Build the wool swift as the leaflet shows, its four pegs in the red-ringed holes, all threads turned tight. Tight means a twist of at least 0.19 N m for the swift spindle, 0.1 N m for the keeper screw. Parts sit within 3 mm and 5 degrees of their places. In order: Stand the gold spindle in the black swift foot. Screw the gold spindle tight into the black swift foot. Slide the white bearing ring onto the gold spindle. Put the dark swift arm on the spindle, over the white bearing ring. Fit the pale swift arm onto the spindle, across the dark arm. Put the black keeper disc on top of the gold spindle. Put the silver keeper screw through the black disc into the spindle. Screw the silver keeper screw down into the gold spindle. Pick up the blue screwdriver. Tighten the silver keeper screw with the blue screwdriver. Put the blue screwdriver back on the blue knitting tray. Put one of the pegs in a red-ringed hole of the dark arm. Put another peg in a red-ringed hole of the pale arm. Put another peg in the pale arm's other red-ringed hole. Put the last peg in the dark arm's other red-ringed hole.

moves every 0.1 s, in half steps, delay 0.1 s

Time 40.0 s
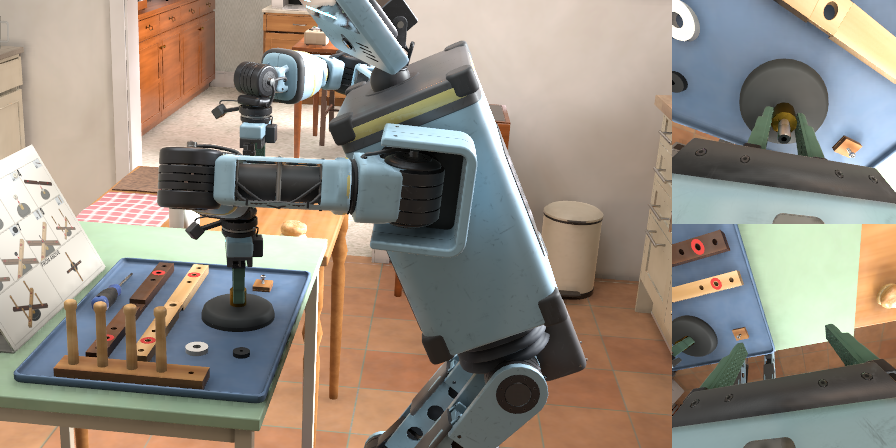C519 R458647745500600499510501599110e510596803 L456685670500600500495500600031e446605598

L500502500500610500500
L500502500500610500500e500494503
L500502500500612500500
L500502500500608500500
L500502500500588500500
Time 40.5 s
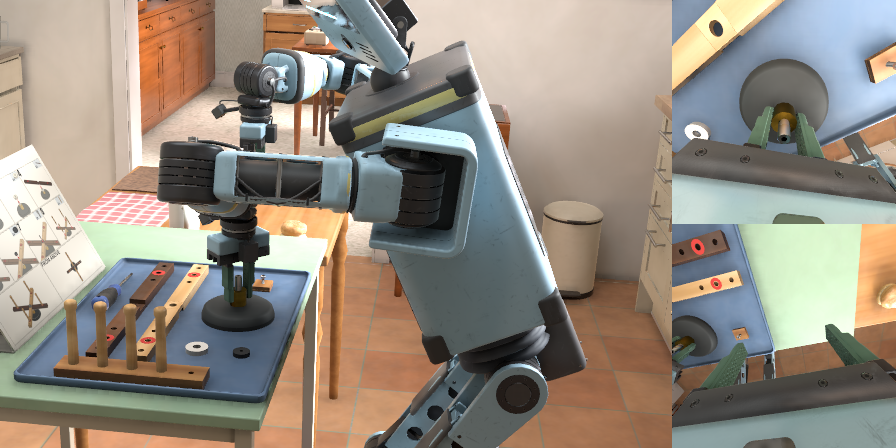C519 R458647745500600499510501599110e510596803 L456685670500600500589500546031e446603598

L500502500500562500500e500494503
L500502500500534500500
hold
hold
L500500500500498500512
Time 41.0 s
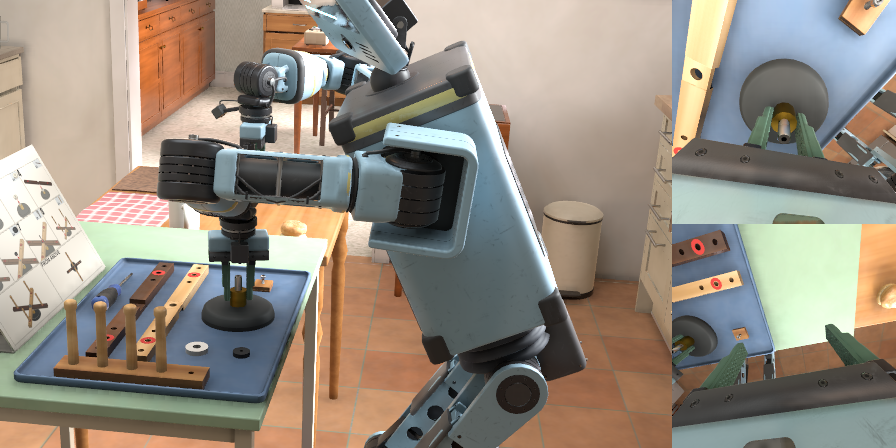C519 R458647745500600499510501599110e510596803 L456685670500600500599500517031e446602598

hold
hold
L500500500500500500500
L500500500500496500500
L500500500500478500500
L500500500500456500500
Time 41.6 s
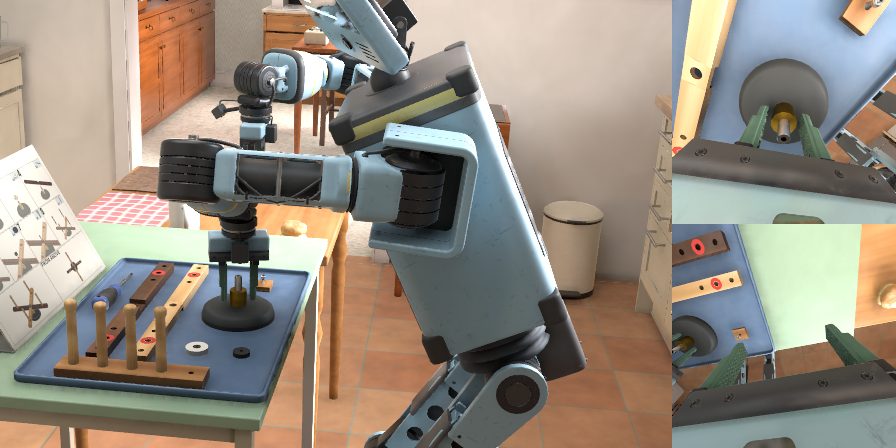C519 R458647745500600499510501599110e510596803 L456685670500600500598500521043e446603598

L500500500500430500500
L500500500500408500500e500502500
L500500500500398500500
L500500500500398500500
L500500500500398500500e500504500
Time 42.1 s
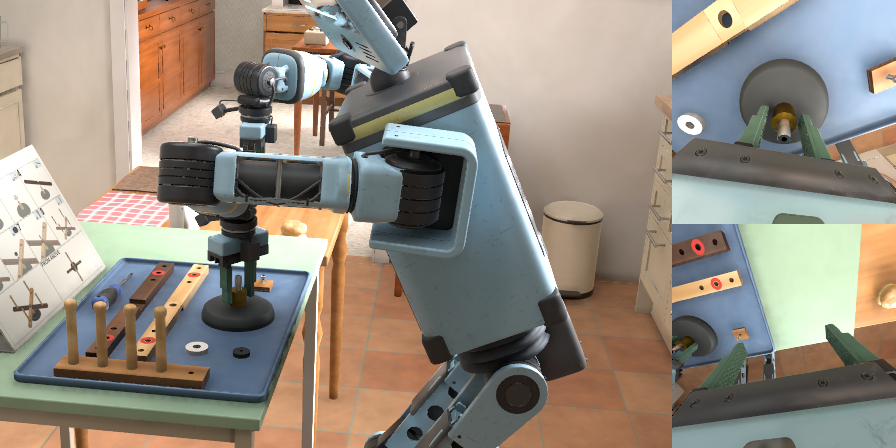C519 R458647745500600499510501599110e510596803 L456685670500600500555500583043e446604598

L500500500500398500500
L500500500500398500500e500502500
L500502500500398500500
L500500500500398500500
L500500500500396500500e500504500
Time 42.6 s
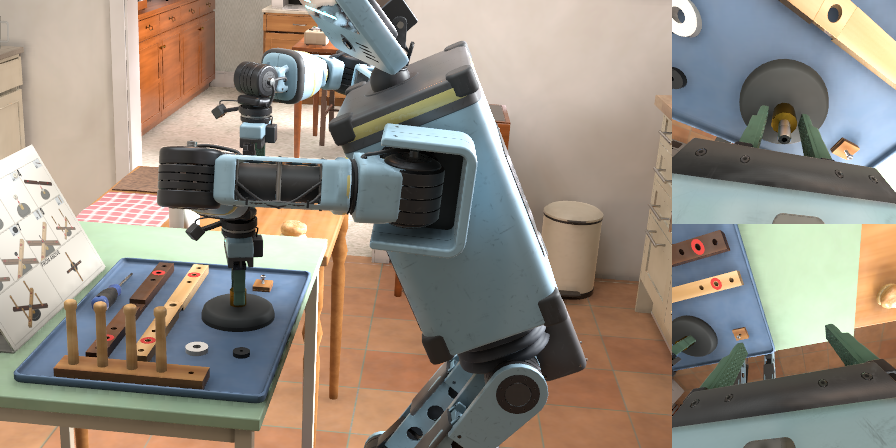C519 R458647745500600499510501599110e510596803 L456685670500600500463500593043e446606597

L500500500500396500500
L500500500500398500500
L500500500500398500500e500504497
L500500500501398499500
L500500500501398499500
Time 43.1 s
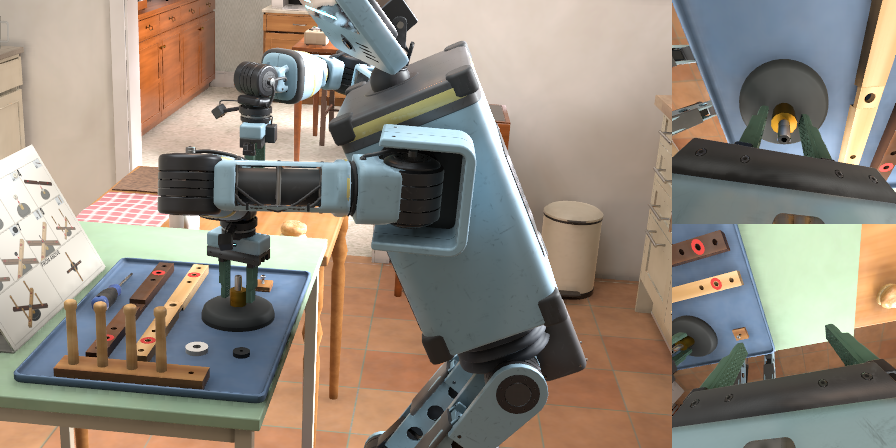C519 R458647745500600499510501599110e510596803 L456685670500600500402500521043e446607597

L500500500499398499500e500504500
L499500501500398500500
L500500500500398500500
L501500499500398500500e500506497
L500500500500396500500
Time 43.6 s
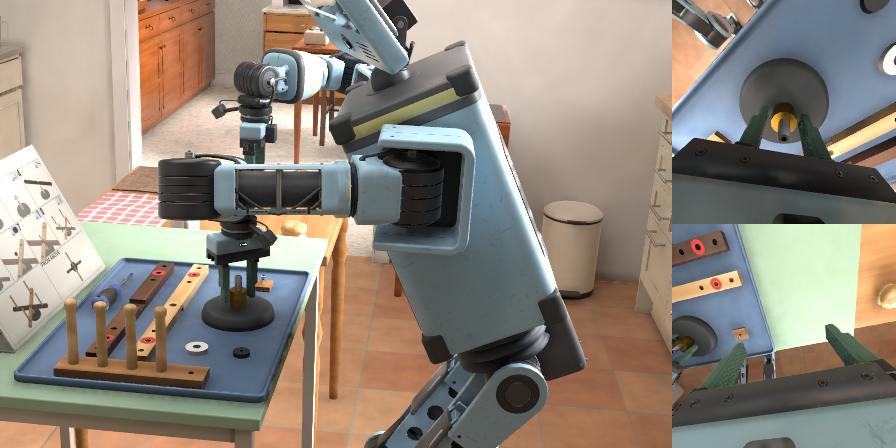C519 R458647745500600499510501599110e510596803 L456685670500600500427500431043e446609596

L499500501500396500500
L500500500500398500500e500506497
L500500500500398500500
L500500500500398500500
L500500500500398500500e501508496
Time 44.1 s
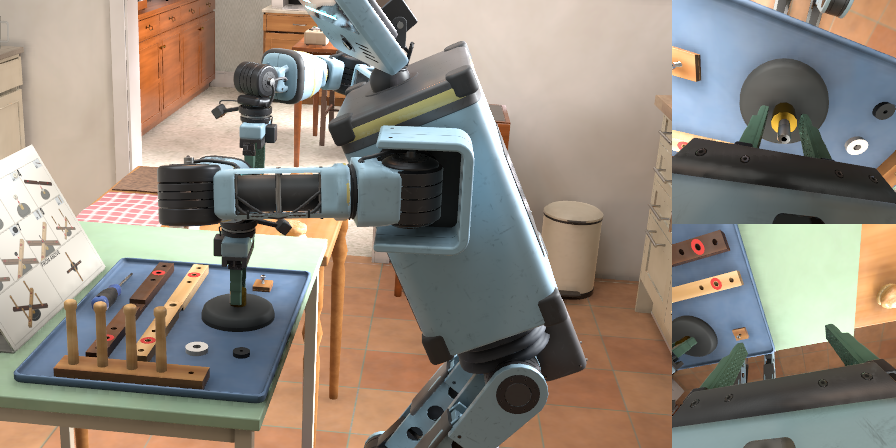C519 R458647745500600499510501599110e510597803 L456685670500600499516499401043e446612596

L500500500501402499500
L500500500500418500500
L500502500500442500500
L500500500500470500500
L500500500500490500500
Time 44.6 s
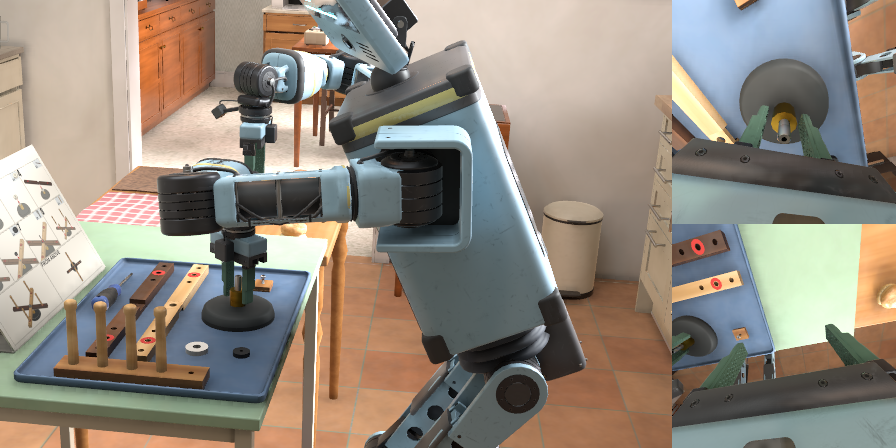C519 R458647745500600499511501599110e510596803 L456685670500600500576499435043e446614595

hold
hold
L500500500500500500460
L500500500500500500460e499492501
L500500500500500500461
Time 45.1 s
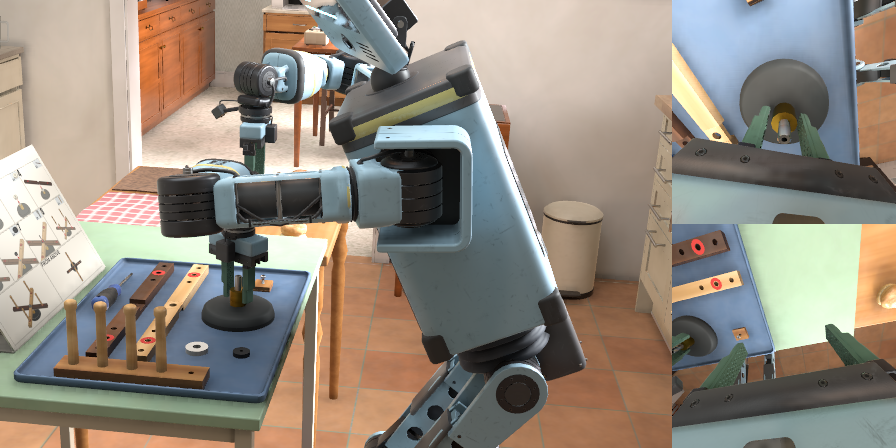C519 R458647745500600499510501599110e510596803 L456685670500600500579499439032e446614595

hold
L499498501500514500500
L499498501500536500500
L500500500500562500500
L500500500500588500500e499488501
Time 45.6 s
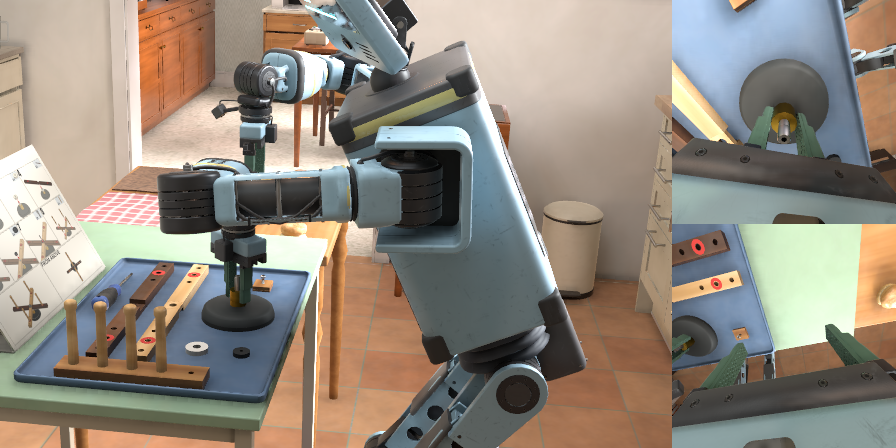C519 R458647745500600500510501599110e510596803 L456685670500600499561499420032e446613595

L500500500500606500500
L500500500500610500500
L500500500500610500500e500488503
L500500500500610500500
L500500500500610500500
